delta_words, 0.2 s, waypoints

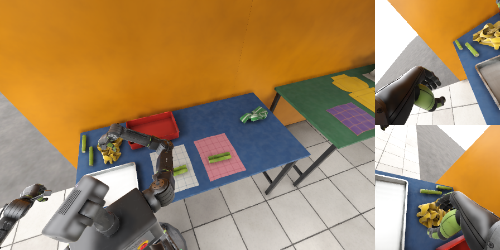R -513 939 645, -1 100 0, -96 -1 28, 61, tips 15 9 125, 21 85 125, 4 85 126, -13 85 122, -28 87 109. L -765 932 352, -9 99 14, 54 17 -83, 29, tips 15 -24 125, 21 -68 126, 4 -69 125, -12 -69 122, -28 -71 109. Base. Camera 1909, -1 74 67, 100 2 0

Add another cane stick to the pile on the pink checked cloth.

R right 1 tipaway 0 open 8t500493500i501508501m501505500r500491499l501495501 L right 1 up 1 open 1t500500500i500500500l500499500 B500500500
